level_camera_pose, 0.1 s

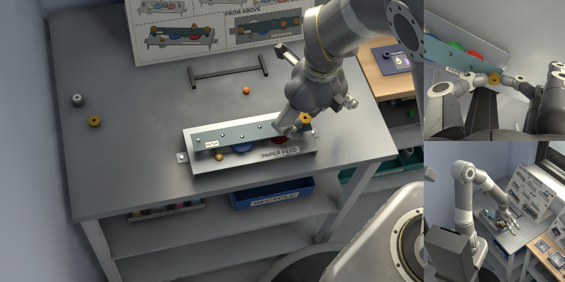R 220 939 573, 3 100 3, 79 -4 61, 22, tips 0 -24 158, 30 112 167, 0 21 159, -30 105 172. Base. Camera 1004, 3 87 49, 100 -4 0
R555735393503600503579496561022t500500500i500500500m500500500r500500500 B500500500

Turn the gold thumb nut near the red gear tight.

R555735393503600503578496562021t500499499i500499501m500500499r500506496
